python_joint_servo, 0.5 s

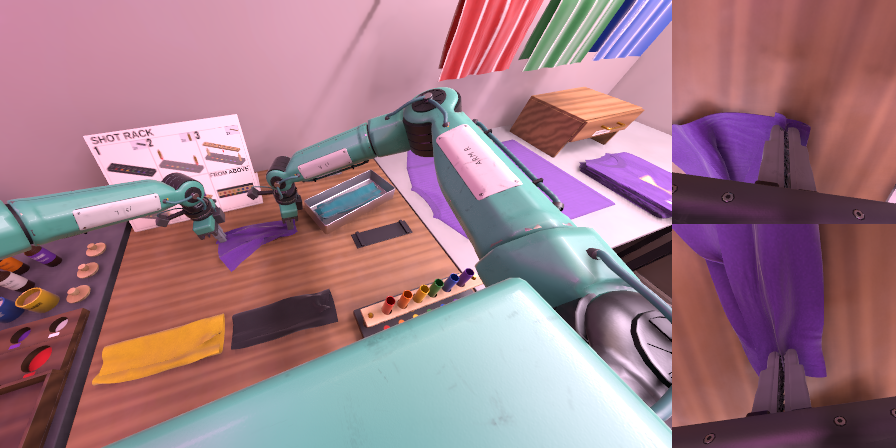R joints 94 17 -118 83 -80 60 -24, 627 -47 835, -1 6 -100, 100 -6 -1, 3. L joints 91 31 -115 84 -84 63 -42, 652 169 834, 0 -7 -100, 100 -5 1, 2. Torso joints 631. Base. Camera 128 -26 1417, 60 -22 -77, -35 -94 0
right.servo_j([1.640, 0.294, -2.067, 1.448, -1.397, 1.052, -0.423])
right.gripper.move(0.003)
left.servo_j([1.597, 0.537, -2.000, 1.467, -1.460, 1.104, -0.726])
left.gripper.move(0.002)
torso.move(0.631)
base.move(0.000, 0.000, 0.000)

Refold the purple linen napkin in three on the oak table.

right.servo_j([1.658, 0.300, -2.055, 1.456, -1.385, 1.072, -0.425])
right.gripper.move(0.004)
left.servo_j([1.617, 0.548, -1.991, 1.485, -1.451, 1.124, -0.722])
left.gripper.move(0.003)
